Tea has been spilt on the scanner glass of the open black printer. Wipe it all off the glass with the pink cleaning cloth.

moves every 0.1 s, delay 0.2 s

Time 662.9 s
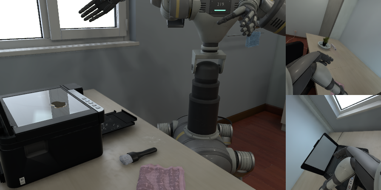C520 R457494460469533411419540543081t513490603i518589604m503590605r489590602l476588586e469439556 L566507440417546468460492591081t513510603i518411604m503411605r489410602l476412586e661524466

hold
R500501500
R501504498500500498500
R503509495501499494500
R505514492501497491500
R507519490501496488500
R511523487501496484500
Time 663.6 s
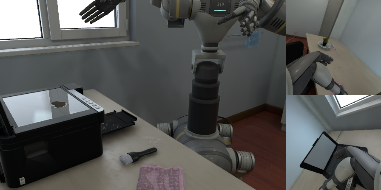C520 R457496460471535411421543543081t513490603i518589604m503590605r489590602l476588586e468440555 L566507440417546468460492591081t513510603i518411604m503411605r489410602l476412586e661524466

R515527483500495480500
R520530480500494477500
R524530478499494474500
R529529476498493471500
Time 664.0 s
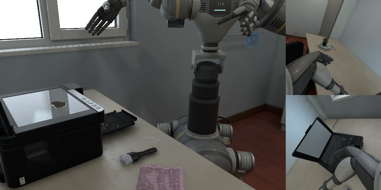C520 R463506454486541410430560538081t513490603i518589604m503590605r489590602l476588586e463447552 L566507440417546468460492591081t513510603i518411604m503411605r489410602l476412586e661524466

R534527474496492468500
R538523471494493466500
R540518469493494464500e486543481
R540512467491496462500e489545481
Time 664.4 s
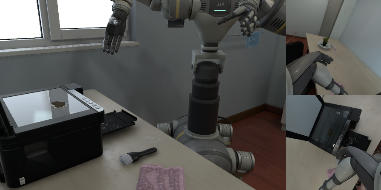C520 R476518443513538409459586530081t513490603i518589604m503590605r489590602l476588586e455462546 L566507440417546468460492591081t513510603i518411604m503411605r489410602l476412586e661524466

R537505465489498461500e492549480
R532501464489500460500
R525498463488504459500
R518497463488508459500
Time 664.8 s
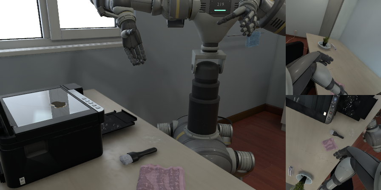C520 R494523428534512407512598517081t513490603i518589604m503590605r489590602l476588586e449483537 L566507440417546468460492591081t513510603i518411604m503411605r489410602l476412586e661524466

R509499463490511460500
R501504463492514462500e514555480
R494512465494518463500e518552481
R489520467497520464500
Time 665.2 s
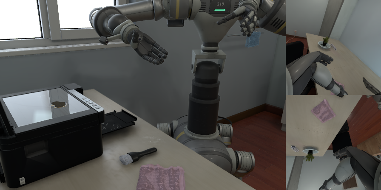C520 R502521412520477405568573497081t513490603i518589604m503590605r489590602l476588586e451507528 L566507440417546468460492591081t513510603i518411604m503411605r489410602l476412586e661524467

R488531471501521466500
R489541476505521469500e529544486
R492548480509521471500e531541487
R497556485512520473500e533538489
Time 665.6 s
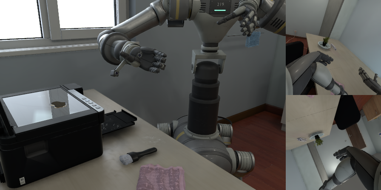C520 R496530397477474406591527470081t513490603i518589604m503590605r489590602l476588586e461530520 L566507440417546468460492591081t513510603i518411604m503411605r489410602l476412586e661524466

R503560490514518476500e533534490
R509561496515516478500e533530492
R515560500516514480500e532526493
R519556503516512483500e530521494
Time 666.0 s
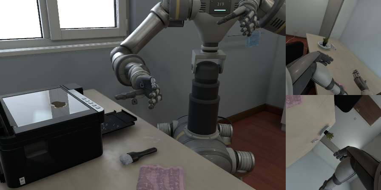C520 R494554391445506417583498445081t513490603i518589604m503590605r489590602l476588586e476547515 L566507440417546468460492591081t513510603i518411604m503411605r489410602l476412586e661524466

R522551506516509485500e528518495
R524545508515507487500e525515496
R523538508513505489500e521512497
R520529507510504491500e517508498
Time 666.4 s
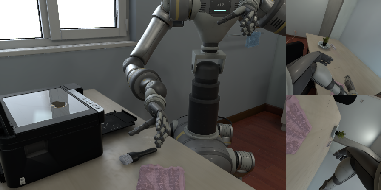C520 R501580392437541434570493429081t513490603i518589604m503590605r489590602l476588586e489557512 L566507440417546468460492591081t513510603i518411604m503411605r489410602l476412586e661524466

R516521506508503494500e513506499
R511514505506501496500e509504499
R505508503e504502500
hold
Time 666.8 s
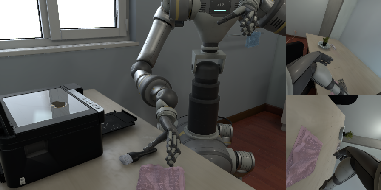C520 R510595396440559446565496424081t513490603i518589604m503590605r489590602l476588586e497561511 L566507440417546468460492591081t513510603i518411604m503411605r489410602l476412586e661524466

R500500500500500500500
hold
hold
R500505498t500502501i500498501m500497500r500497500l500498501
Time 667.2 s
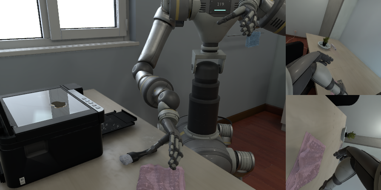C520 R512597397441561448564497424081t513490603i518589604m503590605r489590602l476588586e498562511 L566507440417546468460492591081t513510603i518411604m503411605r489410602l476412586e661524466

R500511496t500505501i500495501m500495500r500495500l500497502
R500519494t500504501m500495500r500495500
R500525493t500504500i500495500m500495500r500495500
R500524495t500506501i500498500m500499500l500497502
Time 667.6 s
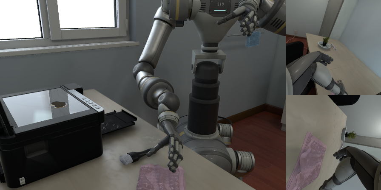C520 R512599396441561448564497424081t513492604i518587605m503587605r490587602l476586587e500562510 L566507440417546468460492591081t513510603i518411604m503411605r489410602l476412586e661524466

R501519497t500520502i500491502m500496501
R500515498t500503500i500498500m500499500l500498501
R500512500t500497499i500501500m500498500
R500506500i500504499
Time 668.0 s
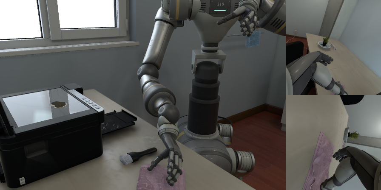C520 R512609394441561448564497424069t513500605i518581606m503583605r490582602l476583588e505563508 L566507440417546468460492591081t513510603i518411604m503411605r489410602l476412586e661524466

Rt500494499
Rt501496500i501502499
Rt501501500i501501500m500499500r500499500
Rt501506500i501497500m500495500r500495500l500497501
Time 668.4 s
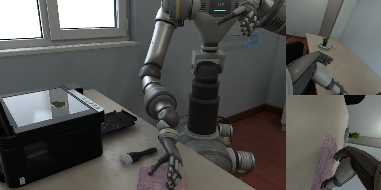C520 R512612393441561447565496424069t512499605i517580606m503581605r490582602l476582589e507564507 L566507441417546468460492591081t513510603i518411604m503411605r489410602l476412586e661524466

Rt501509500i501494500m500492500r500492500l501494502
Rt501511500i501490500m500490500r500489500l501492503
Rt501511500i501489500m500489500r500489500l500492502
Rt501511500i501488500m500489500r500489500l500491501
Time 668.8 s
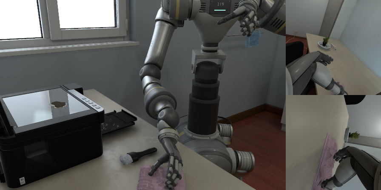C520 R512612393441561447565496424063t512502605i517578605m503577605r490578602l477579590e507564507 L566507440417546468460492591081t513510603i518411604m503411605r489410602l476412586e661524466

Rt501509500i501489500r500493500l500490500
Rt500503500i501493500m500495500r500495500l500496500
Rt500503500i501495500m500496500r500496500l500496500
Rt500499500i501499500m500499500r500496500l500496500
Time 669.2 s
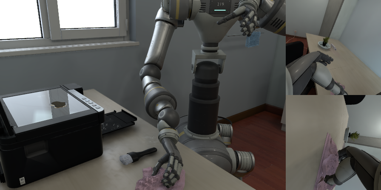C520 R512612393441561447565496424039t512514605i517567605m503564605r490565602l477568592e507564507 L566507440417546468460492591081t513510603i518411604m503411605r489410602l476412586e661524466

Rt502516497i501490499m500495499r500495500l500493500
Rt503532489i500481496m500491497r500495500l500494500
Rt505540481i500475493m500488496
Rt504531483i500479492m500488496r500494500l500494500
